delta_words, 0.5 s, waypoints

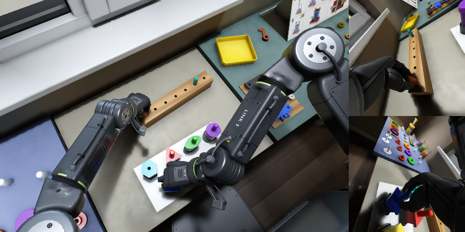R 32 640 52, 1 100 -1, -100 1 -5, 26, tips 12 20 104, 20 58 105, 5 59 105, -8 35 54, -18 32 49. L -75 684 286, 0 100 0, -46 0 -89, 8, tips 13 -28 105, 20 -51 106, 6 -48 105, -9 -34 50, -18 -34 45. Base. Camera 1535, 4 93 37, 100 -5 0

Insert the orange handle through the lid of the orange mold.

R right 5 up 54 away 22 cw 4t500500500i499501501m500500500r500499501l500501501 L right 0 close 8t502492497i499505498m500502499r500499499l500500500
